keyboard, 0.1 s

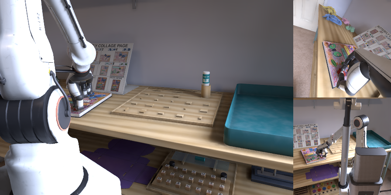R -314 333 900, 0 100 1, -46 -1 89, 0, tips 24 50 155, 26 81 157, 9 62 97, -14 59 86, -31 58 77. Base. Camera 353, -1 31 95, 100 4 0

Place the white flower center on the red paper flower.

> z3 thumb 0 -1 0 index 0 2 0
